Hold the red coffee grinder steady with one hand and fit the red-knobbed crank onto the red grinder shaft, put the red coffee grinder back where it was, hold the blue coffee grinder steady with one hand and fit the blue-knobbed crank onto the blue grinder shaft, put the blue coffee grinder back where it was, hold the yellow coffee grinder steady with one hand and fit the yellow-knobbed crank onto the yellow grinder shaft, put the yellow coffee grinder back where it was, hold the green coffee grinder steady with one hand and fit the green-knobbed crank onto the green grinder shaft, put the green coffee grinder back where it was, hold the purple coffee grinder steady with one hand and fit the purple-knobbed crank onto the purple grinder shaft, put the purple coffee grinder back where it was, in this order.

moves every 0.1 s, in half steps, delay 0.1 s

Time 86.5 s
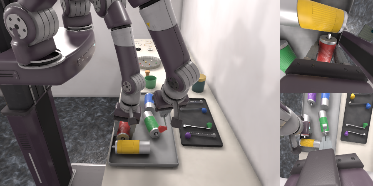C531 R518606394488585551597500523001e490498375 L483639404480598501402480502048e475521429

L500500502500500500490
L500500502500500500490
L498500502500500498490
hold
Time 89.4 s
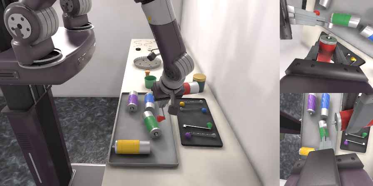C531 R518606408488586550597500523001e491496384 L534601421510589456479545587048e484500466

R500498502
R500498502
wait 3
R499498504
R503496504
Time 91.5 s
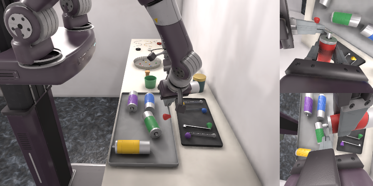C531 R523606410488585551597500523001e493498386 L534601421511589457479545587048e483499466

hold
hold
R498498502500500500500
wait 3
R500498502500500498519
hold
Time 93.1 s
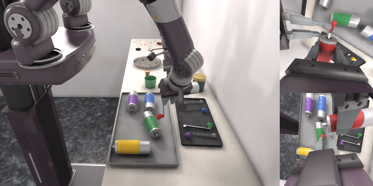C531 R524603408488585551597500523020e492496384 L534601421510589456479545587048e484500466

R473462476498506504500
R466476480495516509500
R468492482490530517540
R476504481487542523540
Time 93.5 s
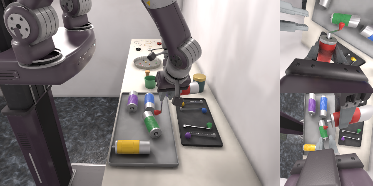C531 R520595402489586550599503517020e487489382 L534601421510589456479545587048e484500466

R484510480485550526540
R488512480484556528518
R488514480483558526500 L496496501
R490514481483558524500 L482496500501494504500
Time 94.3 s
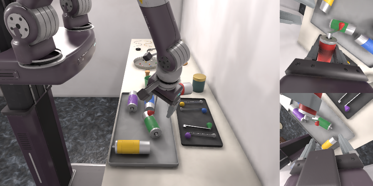C531 R514601393491592537571532438078e486486380 L526601420507592461464539585048e481496463

R491514479484560518500 L376498480524440535500
R490512481484562516500 L374498480526440532500
R490512481486562516500 L374498480526438530500
R490512481486562516500 L373498482527438526500
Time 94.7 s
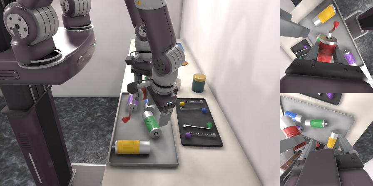C531 R512604388494595530531531410078e486487379 L500601415497597478425512564048e473487452

R490512481486562514500 L377500482529440524500
R490512481486562512500 L389506484528446520500
R490514481486564512500 L407516486524454515500
R490512481487564510500 L427542491519464510500
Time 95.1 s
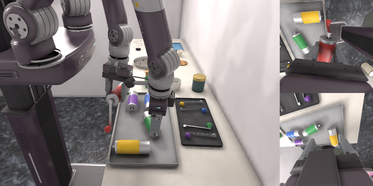C531 R511607384495597523483522404078e487487378 L475602411487599495404488525048e464484441

R490512481487564510500 L446572495513474508500
R490512481487564508500 L468584498507484505500
R493512479487564506500 L486580500504492502500
R490514481487564506500 L500560502
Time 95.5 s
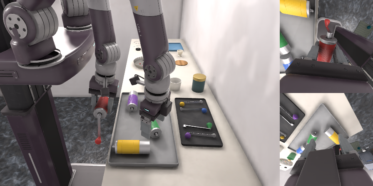C531 R509610379497599515438510422078e488488377 L463616409481598503402481503048e461495431

R490512481487564504500 L510536501
R488512480488564502500 L524518501
R490512481488564500500 L536508503
R492510483490560501500 L548510500
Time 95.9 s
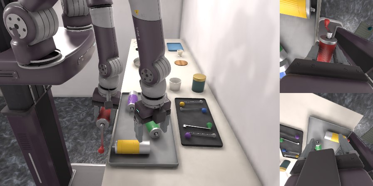C531 R507613374499600507409502460078e490489376 L465626409480598503402480502048e465504428

R492508485492552499500 L559518499
R493508489494538499500 L556526501
R495504495496526499500 L546532500
R496500498496514499500 L534534500
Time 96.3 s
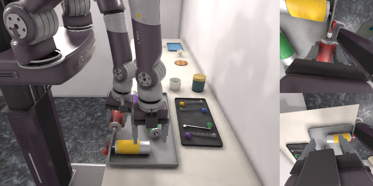C531 R506616370500600502400500497078e491490375 L477630408480598503402480502048e472510430

L522532501
L510528501
L504520502
L500510502
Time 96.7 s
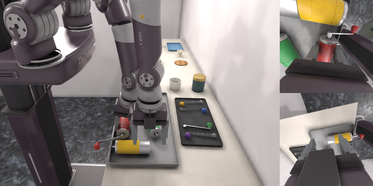C531 R506616370500600500400500503078e492490375 L483638408480598503402480502048e476518430

L500502502500500500523
hold
L498500502
R498498502 L498500502
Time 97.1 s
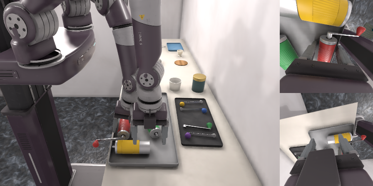C531 R506616370500600500400500503078e492490375 L483639408480598503402480502071e476520430

hold
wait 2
L498496502
L498486502
L499470504
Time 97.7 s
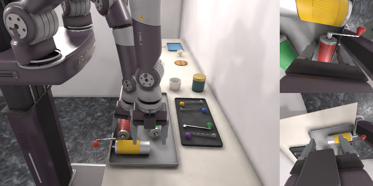C531 R506616370500600500400500503078e492490375 L483639408480598503402480502071e476520430

L505452509498504498500
L514442520496508498500
L534452549492518499500
R499500504 L558470580488532496488
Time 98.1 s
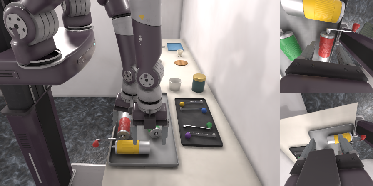C531 R506616370500600500400500503078e492490375 L485630410482598502402482505071e476511432

R499502506 L584486603485544494500
R499504508 L596496615481550492500
R500506516 L601500612481552490500
R500506528 L600500601481554488500
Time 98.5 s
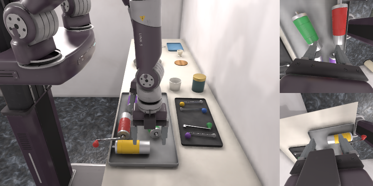C531 R506617371500600500400500503078e492491375 L502626430485599495407488536059e488506449

R500506546 L600500583484556486500
R500508566 L600500567484554484500
R502508593 L601500549484554482500
R503508617 L600498535486554482500
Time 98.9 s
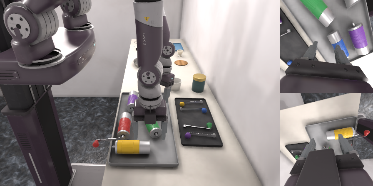C531 R506619380500600500400500503078e495492383 L524626448491599486429503570059e497509467

R504506642 L601498517486554480500
R506506658 L598500502486552480500
R506504658500500500500 L592498492487548478500
R506502644 L583498484489544478500
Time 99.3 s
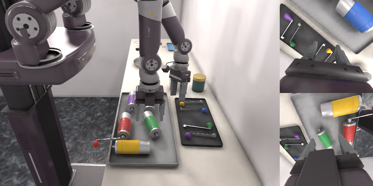C531 R508621409500600500400500503078e497495407 L545626452496597478463519591059e503518474

R502502611 L563498484492534483500
R499502574 L544498485494524487500
R499500538 L524498489497514494500
L509500493
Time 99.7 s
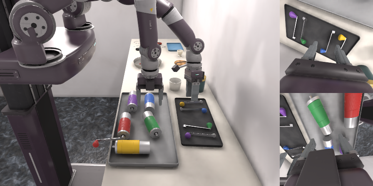C531 R509622433500600499400500503078e492497426 L560626449501596472491528596059e506527475

L502498496500500498500
hold
R498498500
hold
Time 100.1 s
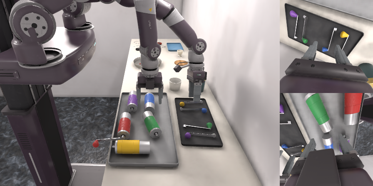C531 R509622434500600500400500503078e492497427 L561626449501596472493528596059e506529475

hold
hold
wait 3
L496510498498502498460
L496524498498504498460
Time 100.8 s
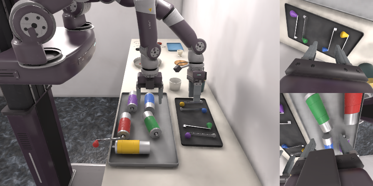C531 R509622434500600500400500503078e492497427 L561626449501596472493528596059e506528475

L498542500500504500460
L498554500500502500489
L498552500
L498540500
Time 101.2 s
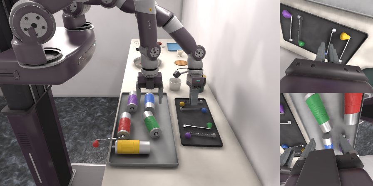C531 R509622434500600500400500503078e492497427 L561635448501596471496529596014e506537475

L498526500
L498514500
hold
hold
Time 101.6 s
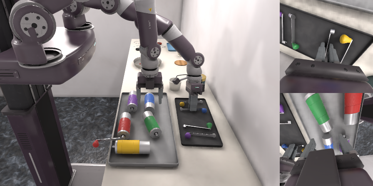C531 R509622434500600500400500503078e492497427 L561641448501596471496529596014e506544475

hold
L498502500500500500486
hold
hold
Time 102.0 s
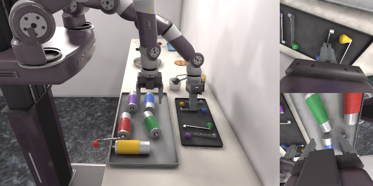C531 R509622434500600500400500503078e492497427 L561642449501596471496529596002e506545475

hold
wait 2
L496488499
L496472499
R498498498 L498440498
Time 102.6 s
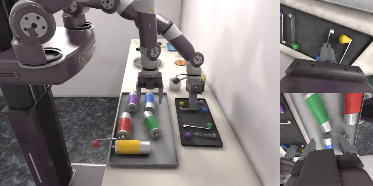C531 R509622434500600500400500503078e492497427 L561640449501596471496529596002e506544475

L498414500
L493398505500496502500
L488398513498488504500
L479410525493470509500
